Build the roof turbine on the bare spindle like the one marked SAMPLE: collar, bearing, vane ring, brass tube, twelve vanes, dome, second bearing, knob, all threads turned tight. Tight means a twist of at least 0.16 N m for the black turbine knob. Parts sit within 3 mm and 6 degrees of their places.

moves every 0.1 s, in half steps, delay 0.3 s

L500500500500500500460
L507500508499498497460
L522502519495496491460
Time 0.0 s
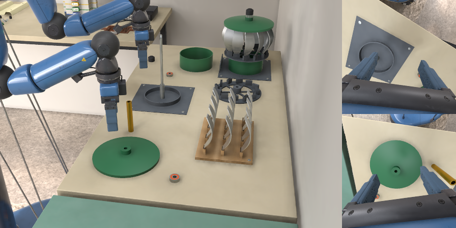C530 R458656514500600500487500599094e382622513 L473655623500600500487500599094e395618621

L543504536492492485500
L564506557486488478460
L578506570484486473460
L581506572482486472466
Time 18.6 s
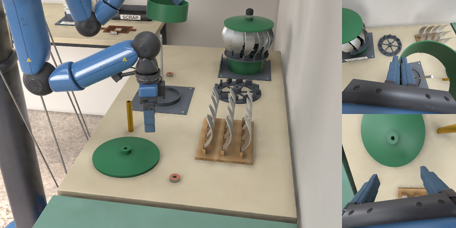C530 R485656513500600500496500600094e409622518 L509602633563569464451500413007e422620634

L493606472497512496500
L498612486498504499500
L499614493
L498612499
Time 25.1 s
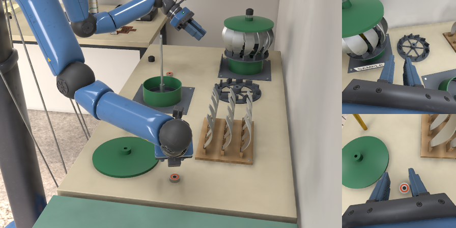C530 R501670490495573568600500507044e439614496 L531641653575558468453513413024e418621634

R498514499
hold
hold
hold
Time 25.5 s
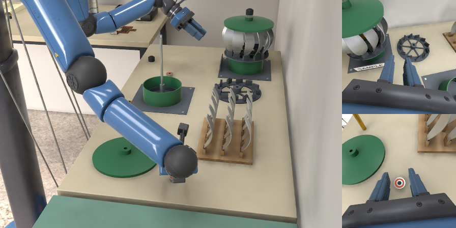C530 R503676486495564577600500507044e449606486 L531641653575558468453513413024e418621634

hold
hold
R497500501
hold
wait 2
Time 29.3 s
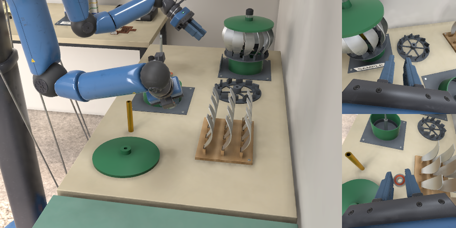C530 R500648530514569571596473508029e417622515 L531641653575558468453513413024e418621634

R491454602504500511500
R493454603506500512500
R493454603506500512500
R491452602504500511500
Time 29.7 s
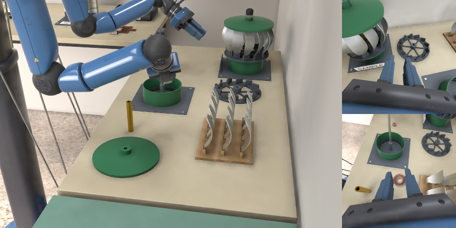C530 R497637555508568573598481508029e416622517 L531641653575558468453513413024e418621634

R491452602504500511500
R493454603504500511500
R493454603504500511500
R491454602504500511500
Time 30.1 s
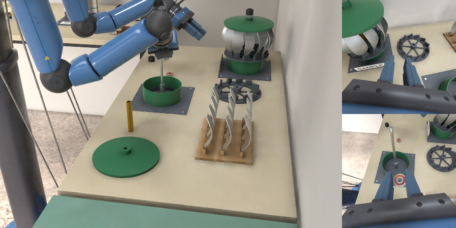C530 R494627577502567574599489507029e421621520 L531641653575558468453513413024e418621634

R493466594504500511500
R495482582503500508500
R497498549502500505500
R499508517
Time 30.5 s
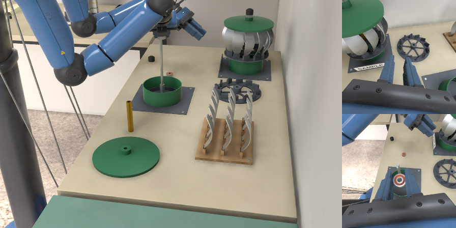C530 R492617599497565576600497507029e429619527 L531641653575558468453513413024e418621634

R499508502
hold
hold
hold
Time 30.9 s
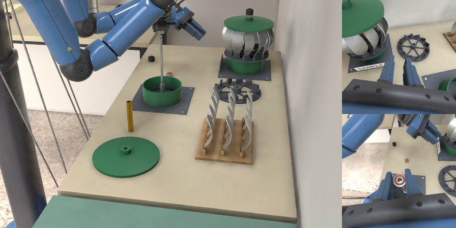C530 R491617608494565576600501507029e432618531 L531641654575557468453513413024e418621634

R502502501
hold
R501504498
R501508498
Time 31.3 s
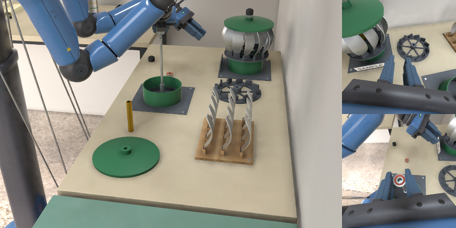C530 R491618608494565576600500507029e432618531 L531641653575558468453513413024e418621634

R498516499
R498524499
R500528500
R500532500
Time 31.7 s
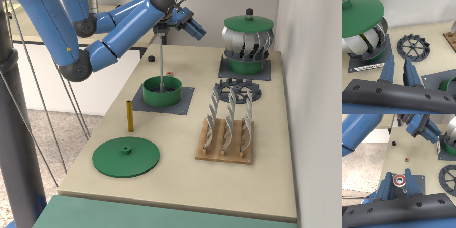C530 R491619608494564576600500507029e432618531 L531641653575557468453513413024e418621634

R500530500
hold
hold
hold
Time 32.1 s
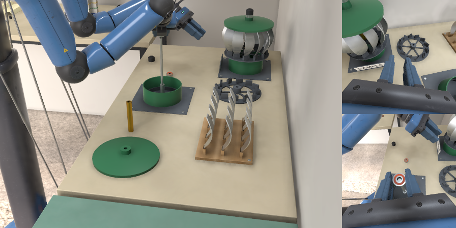C530 R491621608495563577600499507030e430619530 L531640653575557468453513413024e418621634

R500508500497500501500
R502498501
R502490501500500500500
R502482501
R502480501
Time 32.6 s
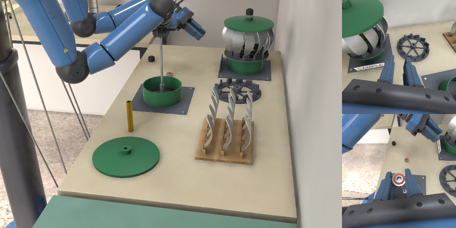C530 R491622608494563577600500507029e430619530 L531641653575557468453513413024e418621634

hold
hold
hold
R498500499494500499500
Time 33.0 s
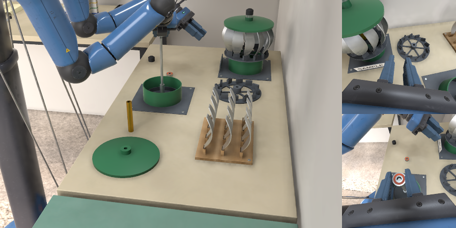C530 R491622608494564576600501508029e431619530 L532641653575558468453513413024e418621634

R498500499486500498500
R498500499484500497500
R498498499484500497500
R498498499
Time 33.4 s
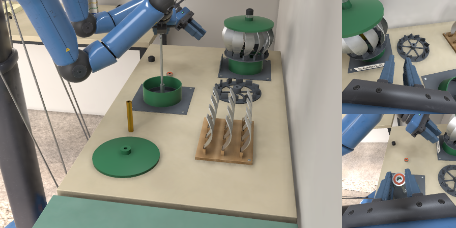C530 R491619608495566575600499507029e431618531 L531640653575557468453513413024e418621634

hold
hold
hold
R500500500504500500500
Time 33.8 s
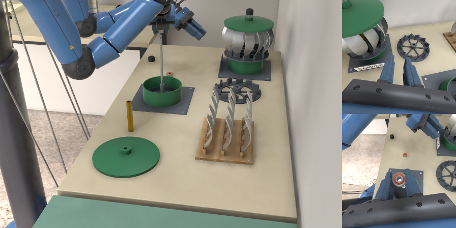C530 R491619608496572569600498507029e433617533 L531641653575557468453513413024e418621634

R500502500510500502500
R500502500514500504500
R500502500512500503500
R498500499508500502500
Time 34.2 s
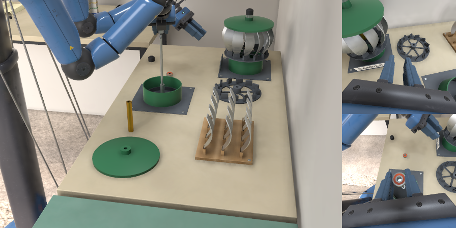C530 R491619608496571571600498507029e433618533 L531641653575558468453513413024e418621634

hold
hold
hold
R499502502
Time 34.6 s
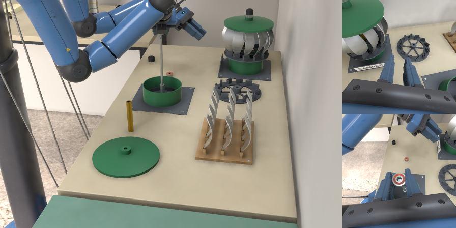C530 R491619608495565576600500507029e431618531 L531641653575558468453513413024e418621634

R499504502
R500506500
R500510500
R498516499
R498522499
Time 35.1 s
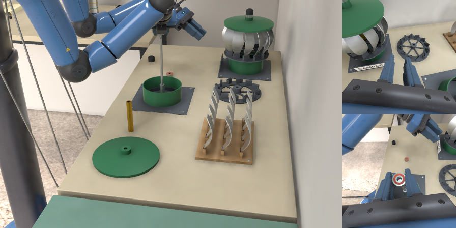C530 R491620608495565576600500507029e431618531 L531641653575557468453513413024e418621634

R498528499
R500532500
R500528500
hold
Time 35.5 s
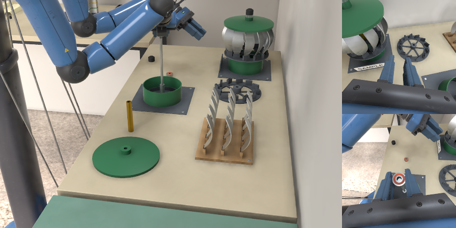C530 R491622608495564577600499507029e430619530 L531640653575557468453513413024e418621634

hold
hold
R500508500
R500502500495500502510
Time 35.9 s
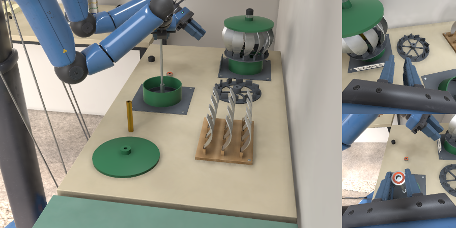C530 R491624608495564577600499508029e429619529 L531640653575557468453513413024e418621634

R500500500497500501509
hold
hold
hold
R498496499500506500500
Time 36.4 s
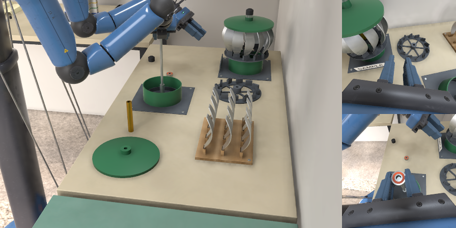C530 R491624608494565576600500508034e430619530 L531641653575558468453513413024e418621634

R500494500500514500500
R502492501502526501500
R502490501502534501500
R500488500504536500500
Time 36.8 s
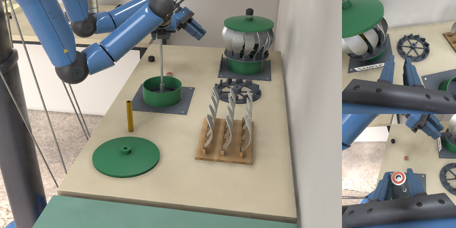C530 R491624608496565576600500506037e429619529 L531641653575557468453513413024e418621634

R501488498506536501500
R501490498504528500500
R501494498503518499500
R502498501502508501500
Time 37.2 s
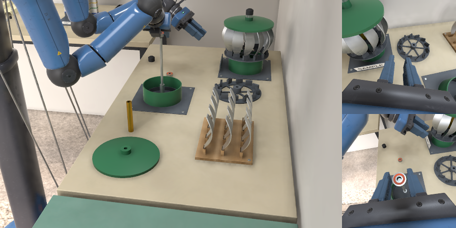C530 R491622608513564576598500483037e422621527 L531641653575558468453513413024e418621634

hold
hold
R500498500500500500463
R498498499
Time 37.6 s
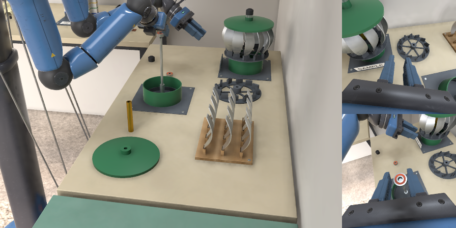C530 R491620608524562575595501468037e418621525 L531641653575557468453513413024e418621634

hold
hold
hold
hold
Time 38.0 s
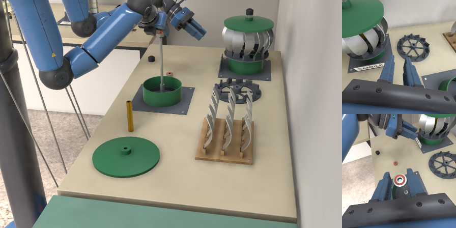C530 R492620608524562575595501468033e418621525 L531641653575557468453513413024e418621634

hold
R498504499496500500500
R500510500494500499500
R500522500
R500534500496498500500
R500538500
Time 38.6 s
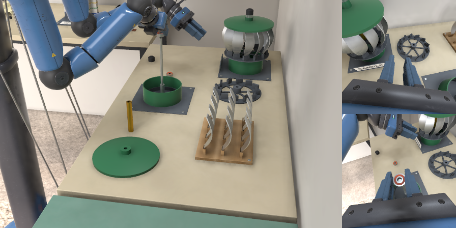C530 R492620608525562574595501468028e418621525 L531641653575558468453513413024e418621634

R500540500
R500538500495500506500
hold
hold
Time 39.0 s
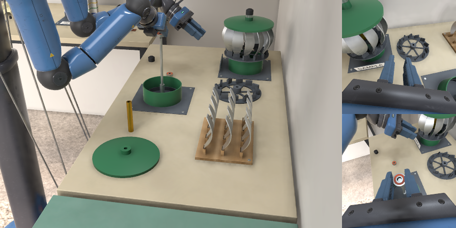C530 R492621608526562574595498468027e418621525 L531640653575557468453513413024e418621634

hold
R500514500
R500504500493500506510
R500502500
R500500500
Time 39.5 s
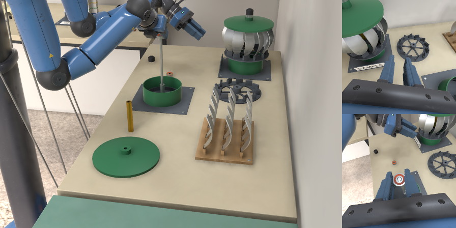C530 R492623608526562574595499468027e417622525 L531640653575557468453513413024e418621634

hold
R497496501
R498484499500502500500
R500472500500504500500
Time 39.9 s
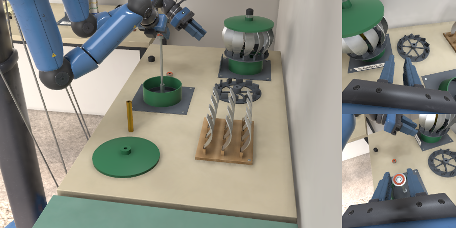C530 R492623608525564573595500468037e418622525 L532641653575558468453513413024e418621634

R500480500500504500500
hold
hold
hold
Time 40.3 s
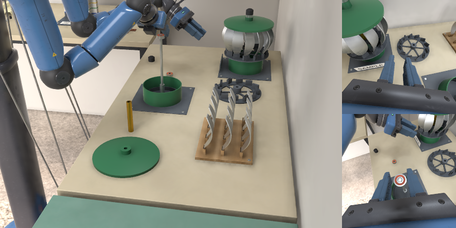C530 R492620608526565572594500466037e419621526 L531640653575557468453513413024e418621634

R500500500500500500477
hold
hold
hold
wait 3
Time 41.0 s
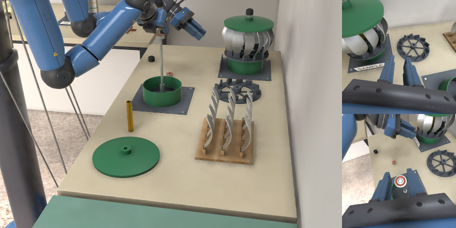C530 R492619608526564572594500466037e419621526 L531641653575557468453513413024e418621634

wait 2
R500504500
R500512500
R498518499
R499528497
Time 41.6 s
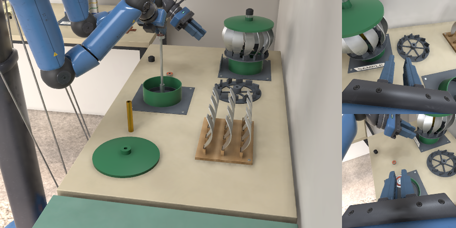C530 R492619608526564572594500466014e419621526 L531641653575557468453513413024e418621634

R499538497
R498544499
R500542500
R504536502
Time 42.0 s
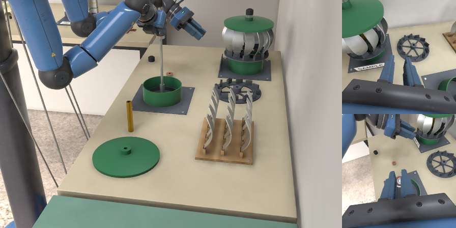C530 R492620608527563573594499466014e418621525 L531640653575557468453513413024e418621634

hold
hold
hold
R504536502
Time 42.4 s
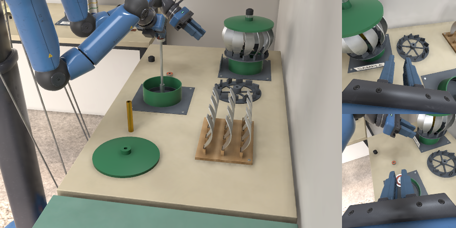C530 R491622608527562573594499466014e417622524 L531640653575557468453513413024e418621634

R504548500
R502566501
R501582503
R501594503
R502600501
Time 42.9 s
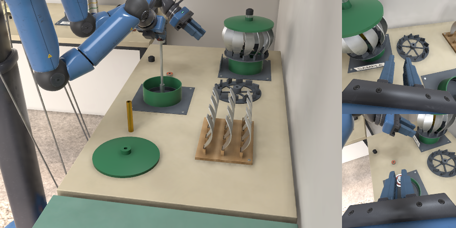C530 R491624607528562573594499466014e416622524 L531640653575557468453513413024e418621634

R500602500
R499600502
R499600502
R498602499
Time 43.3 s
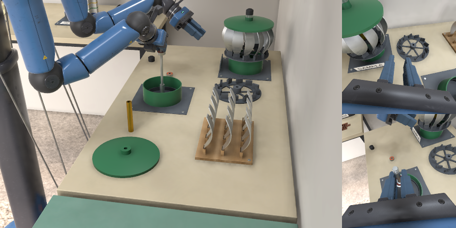C530 R492637608528562574594499466014e412622521 L531640653575557468453513413024e418621634

R495604496
R495604496
R495592496
R495578496
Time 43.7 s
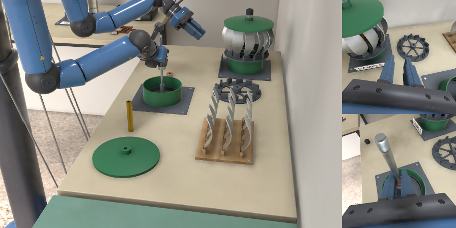C530 R492651608528561574594499466014e411622520 L531640653575557468453513413024e418621634

R495562496
R495550496
hold
hold
